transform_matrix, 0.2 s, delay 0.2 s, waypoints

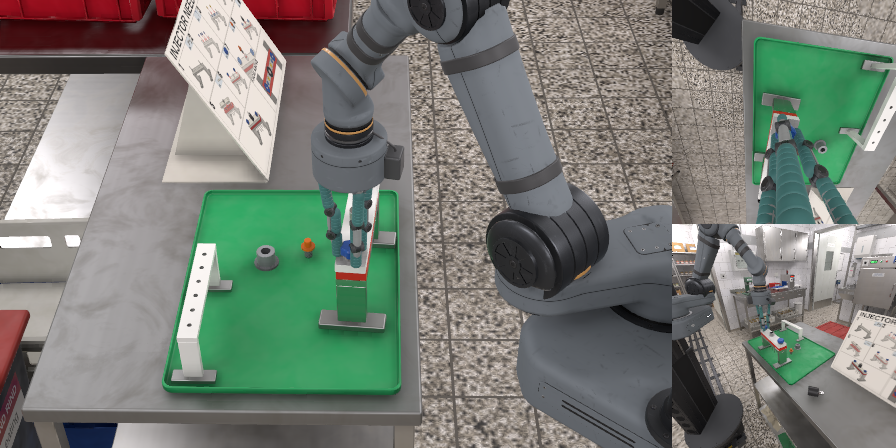R 474 95 147, 1 0 -100, 2 100 0, 25. Camera -259 906 1090, 53 -56 -63, -74 -67 -3
matrix: -1.000 0.024 0.007 0.474 0.024 1.000 -0.004 0.095 -0.007 -0.004 -1.000 0.147; gripper: 0.025

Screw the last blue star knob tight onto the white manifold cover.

matrix: -0.823 -0.568 0.011 0.474 -0.568 0.823 0.001 0.095 -0.010 -0.005 -1.000 0.147; gripper: 0.037
